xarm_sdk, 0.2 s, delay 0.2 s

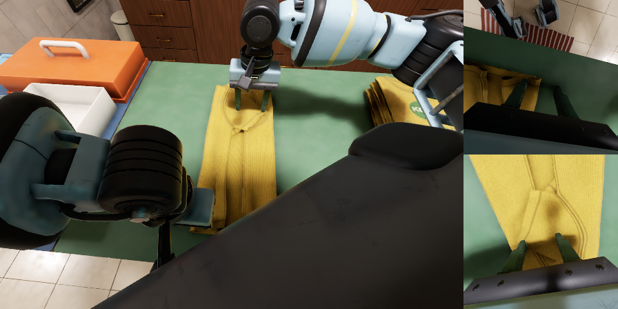R 511 -275 20, -1 0 -100, 58 82 0, 58. L 314 -6 16, 0 -1 -100, 58 82 -1, 53. Base. Head -30 58. Camera 199 -35 393, 46 -27 -85, -50 -87 0
right.set_servo_cartesian([511.2, -275.0, 19.6, -179.9, -0.3, 144.7])
right.set_gripper_position(445)
left.set_servo_cartesian([314.5, -6.5, 16.3, -179.5, 0.4, 144.9])
left.set_gripper_position(407)
base.move(0.0, 0.0, 0.0)
head.move(-30.0, 57.9)

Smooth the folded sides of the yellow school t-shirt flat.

right.set_servo_cartesian([511.3, -275.1, 18.9, -179.8, -0.3, 144.7])
right.set_gripper_position(446)
left.set_servo_cartesian([321.1, 2.1, 14.3, -180.1, 0.2, 144.9])
left.set_gripper_position(406)
head.move(-29.9, 57.9)
